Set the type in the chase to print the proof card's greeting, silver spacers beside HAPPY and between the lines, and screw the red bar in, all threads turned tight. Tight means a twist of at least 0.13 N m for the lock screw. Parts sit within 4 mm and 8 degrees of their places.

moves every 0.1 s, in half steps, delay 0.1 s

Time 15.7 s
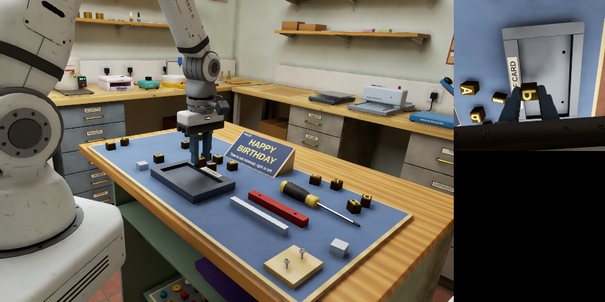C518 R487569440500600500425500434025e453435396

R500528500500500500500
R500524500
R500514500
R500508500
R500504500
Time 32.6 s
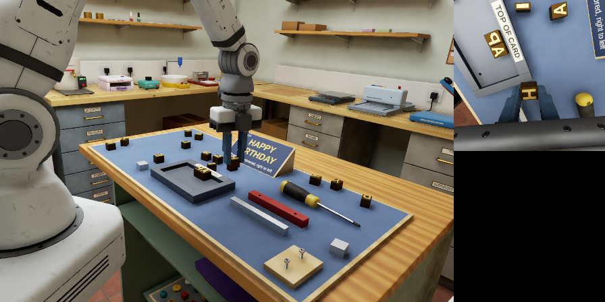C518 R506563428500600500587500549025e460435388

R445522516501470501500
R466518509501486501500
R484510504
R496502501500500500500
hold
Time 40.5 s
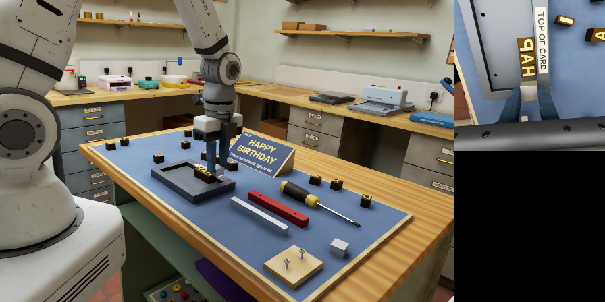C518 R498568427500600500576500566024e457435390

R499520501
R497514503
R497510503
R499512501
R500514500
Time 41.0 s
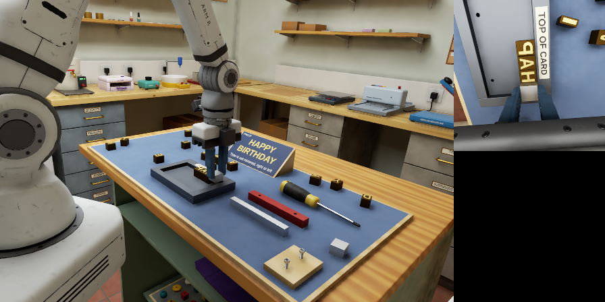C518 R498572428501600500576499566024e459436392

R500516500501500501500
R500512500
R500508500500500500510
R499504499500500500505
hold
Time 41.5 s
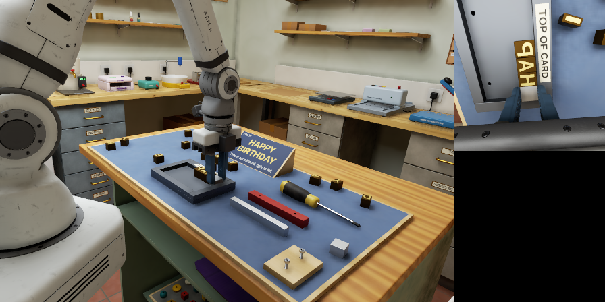C518 R498575428500600500576500566024e462438394

hold
R500500500
hold
hold
hold
R500488500
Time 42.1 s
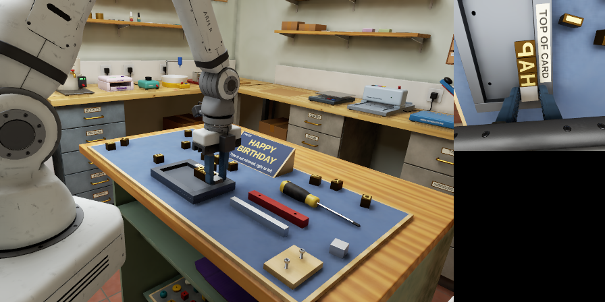C518 R498575428500600501575500566029e462438394

R500474503500502500500
R500466511500512500500
R500464525500524500504
R502472547500546500500
R503478562500566500507
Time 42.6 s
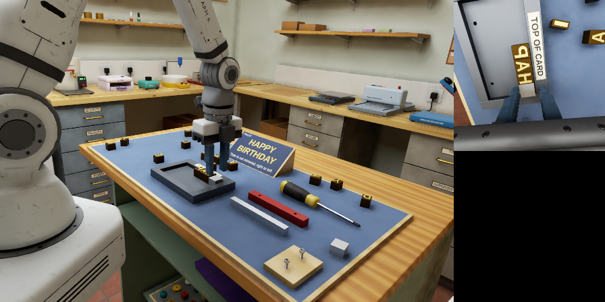C518 R498569430500600501581500559029e458436392

R504488571500578500500
R504492574500580500500
R502498575500580500500
R504500574501580501504
R504502574501582501500
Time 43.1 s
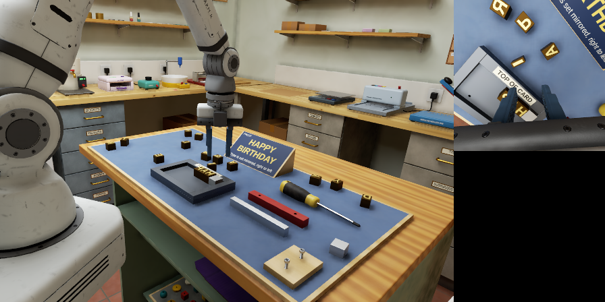C518 R499566448501600500600499496036e458439400

R502504572500582500500
R504510571500576500500
R504516565503568500500
R503520548503546500500
R500518528501524499500
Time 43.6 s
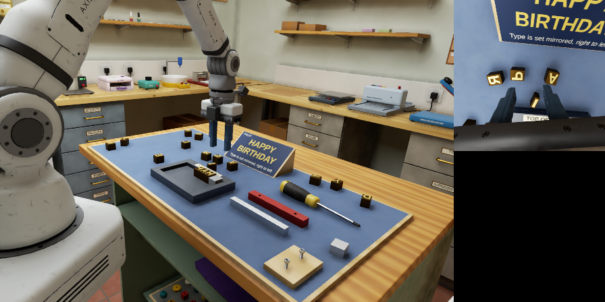C518 R500568467500600500574500433040e461446411

R500512511
R501504504500502500500
R500500500
hold
hold
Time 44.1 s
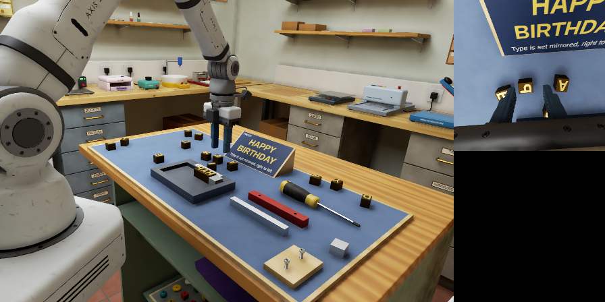C518 R500571471500600500566500425040e462449415

hold
R500508500
R499518499
R499526499
R499528501501498501500
R499524501
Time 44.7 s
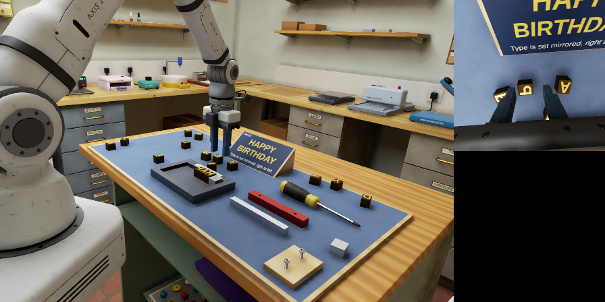C518 R500574471500600500567500425040e463450416

R500518500500500500480
R500508500
R500502500
hold
hold
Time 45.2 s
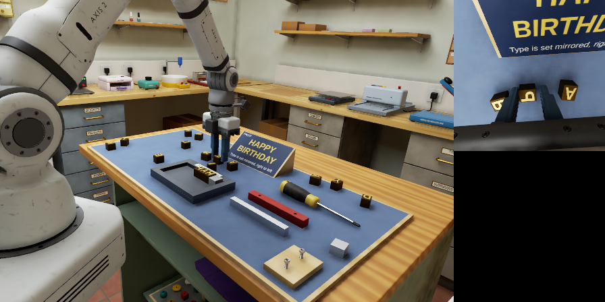C518 R499578471500600500567500426031e464452418

hold
R500498500
R500488500500500500494
R499474499500498500500
R494464492501490499500
R489462483500476500500
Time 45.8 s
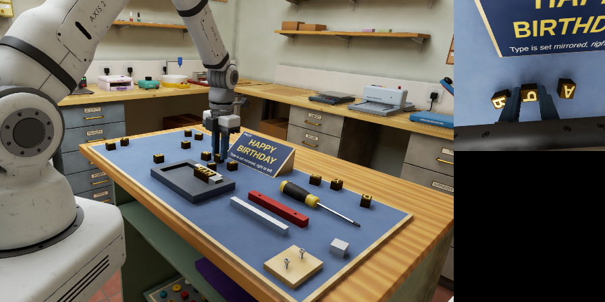C518 R499575471500600500567500426025e463451416

R480464475500454500500
R474468466500434500500
R470472462500424500500
R468474458497422500500
R468480455497422500500
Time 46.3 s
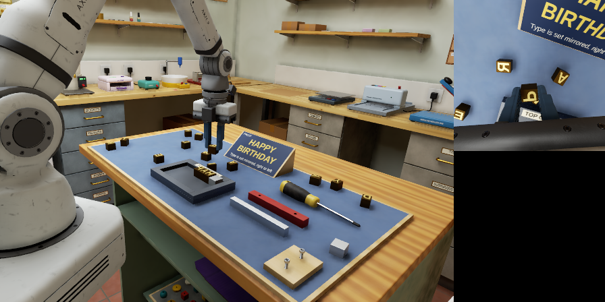C518 R494567464500600501593500463025e457443408

R470484454499422501500
R471488452500422500500
R474492452500422500500
R477504452499424499500
R481514456499430499500
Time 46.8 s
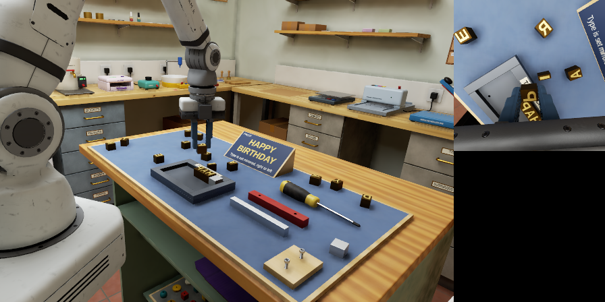C518 R486563452500600500595500533025e451436399

R486520469500452500500
R490522482499474501500
R497514492
R500506497500496500500
hold
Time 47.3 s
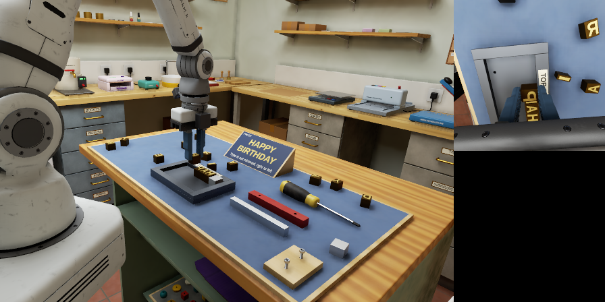C518 R483568445500600500576500565025e451436398

hold
R500506500
R500516500
R500524500
R500526500
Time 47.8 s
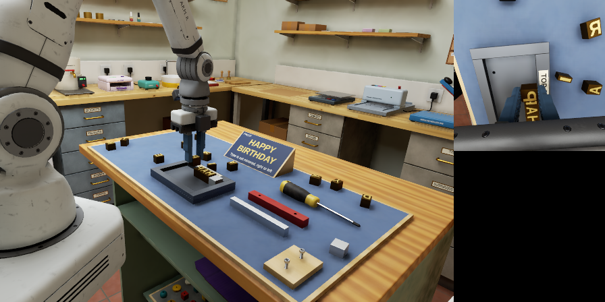C518 R483569444500600500575500566025e452436399

R501522499
R503516497
hold
R501504499
R501502499
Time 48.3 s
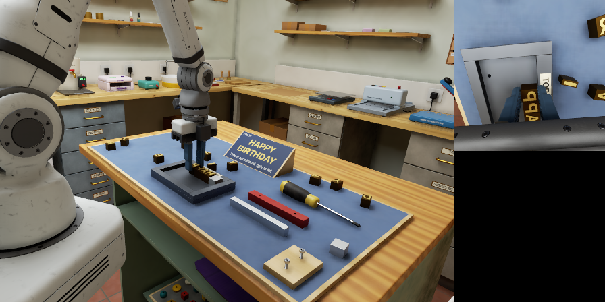C518 R483574444500600500576500566025e454438402

R501502499500500500510
R500500500500500500505
hold
R500500500
hold
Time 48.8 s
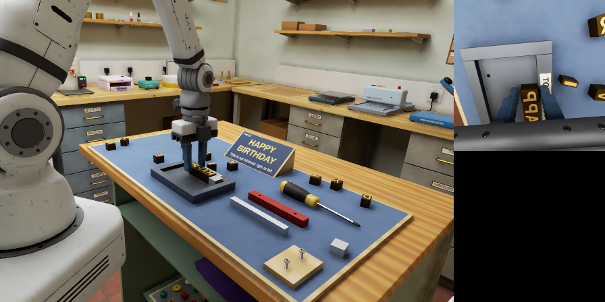C518 R484575444500600500576500566033e454439402

hold
R500488500
R501476499
R510470498500502500500
R524472498500506500500
R551474499500518500500
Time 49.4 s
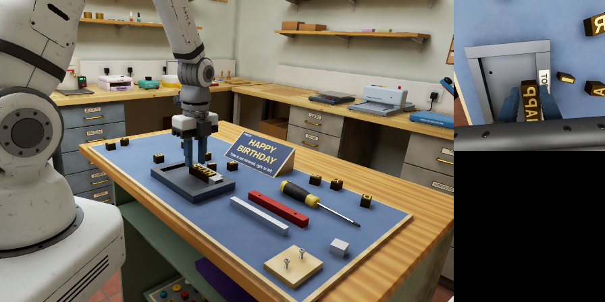C518 R484572444500600500576500565030e453437400

R575478498500532500504
R593484496500546500500
R603490498500552500500
R607494496500556500500
R607496496500556500500
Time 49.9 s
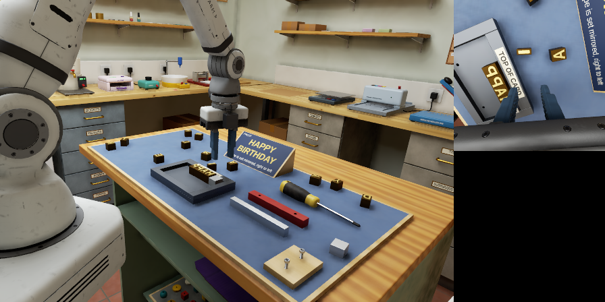C518 R504566443500600500592500539034e461439398

R606498495499556499500
R605500496500556497506
R606502497500556497500
R607504496500556500500
R607506496500556500500
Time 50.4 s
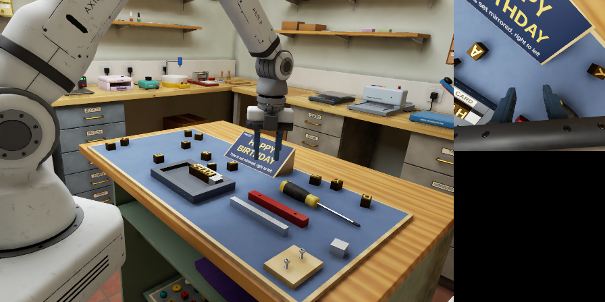C518 R532565443500600500599500488040e476447399

R605508496501554499500
R595512498501546499500
R582516496500534500500
R558518498499520499500
R534516500
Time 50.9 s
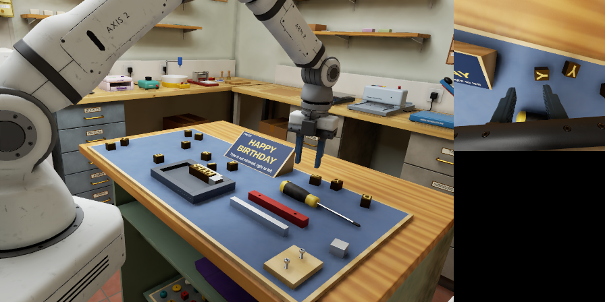C518 R558568442499600500585501447040e491461401

R513508501501502499500
hold
R501500499
hold
R499502499
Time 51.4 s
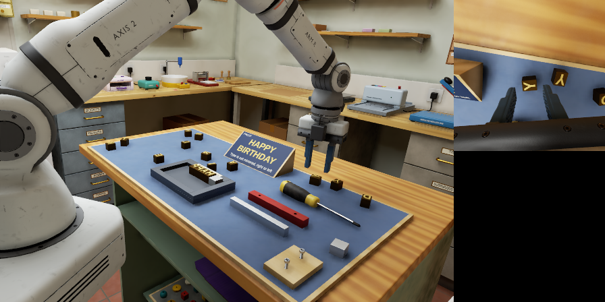C518 R562570442500600500583500444040e494464401

R499508499
R499516499499500499500
R499526499
R499530499
R499526499
